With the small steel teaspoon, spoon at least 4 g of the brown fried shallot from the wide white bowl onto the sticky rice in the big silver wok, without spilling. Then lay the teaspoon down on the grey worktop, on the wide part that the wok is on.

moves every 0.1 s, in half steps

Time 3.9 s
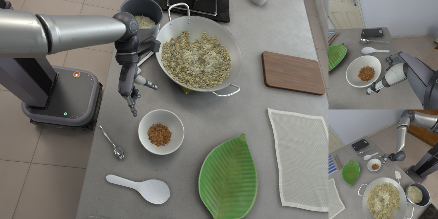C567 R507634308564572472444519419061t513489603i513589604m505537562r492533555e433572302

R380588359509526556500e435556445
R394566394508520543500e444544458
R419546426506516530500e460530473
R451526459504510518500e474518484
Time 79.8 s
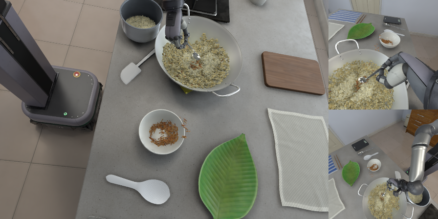C567 R538630359562578495461525411000t514532590i516542591m505538552r492537547e458570349

R482460469492508506500
R463444442497524499500
R448436416499536494500
R438440401500544491500
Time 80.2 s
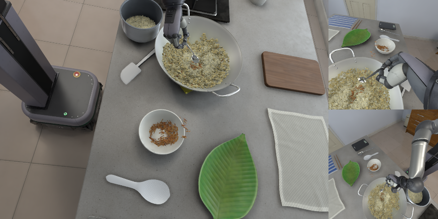C567 R534623352559579486454520414000t514532590i516542591m505538552r492537547e456565345

R434460392498546492500
R433480386498546492500t503507497
R431498382496546493500
R434508379496546493500
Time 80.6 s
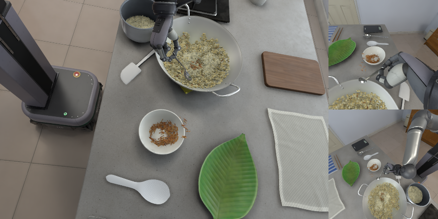C567 R524618333558576471435522428000t515532590i516542591m505538552r492537547e451560333

R437526384497544495500
R441544389497542495500
R446568395496538495500
R452582401496536495500
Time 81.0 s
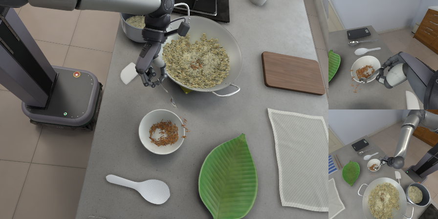C567 R514624314551574457420523445000t515532590i516542591m505538552r492537547e447561323

R458582414496530497500
R466570430496524497500
R478544455497516499500
R487522478
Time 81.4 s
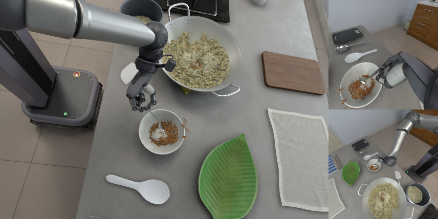C567 R509636301545573448413524457000t515532590i516542591m505538552r492537547e446568318

hold
hold
hold
hold
